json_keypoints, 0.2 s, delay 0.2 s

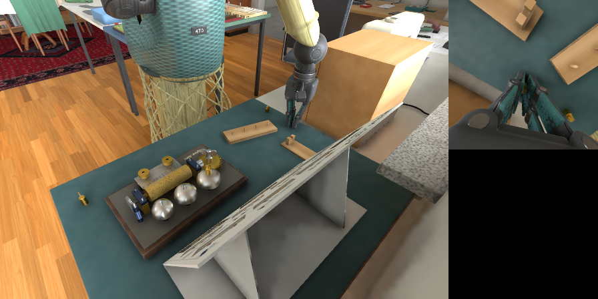R 588 157 21, 0 -1 -100, -87 -49 1, 8. Base. Camera 1069 -358 470, -67 35 -65, 47 88 -1
{"arm": {"points": [588.4, 157.8, 141.0, 600.0, 163.5, 20.9, 575.9, 149.9, 21.1]}, "base": [0.0, 0.0, 0.000]}

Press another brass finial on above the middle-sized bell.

{"arm": {"points": [588.5, 157.6, 153.2, 596.9, 161.5, 33.1, 579.5, 151.7, 33.2]}}
